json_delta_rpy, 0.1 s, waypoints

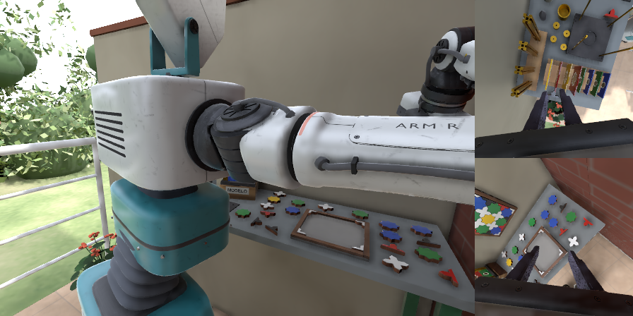R 433 -362 252, 41 23 -88, -56 -70 -45, 70. L 334 666 180, 3 -4 -100, -79 -61 0, 28. Base. Camera -179 -454 390, 67 71 -22, 73 -69 2

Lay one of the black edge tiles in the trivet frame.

{"right": {"position": {"x": -0.1, "y": 0.1, "z": 0.0}, "rotation": {"roll": -0.3, "pitch": 0.2, "yaw": 0.3}}, "left": {"position": {"x": -7.8, "y": 24.4, "z": -10.0}, "rotation": {"roll": 1.3, "pitch": 0.7, "yaw": -3.3}}}
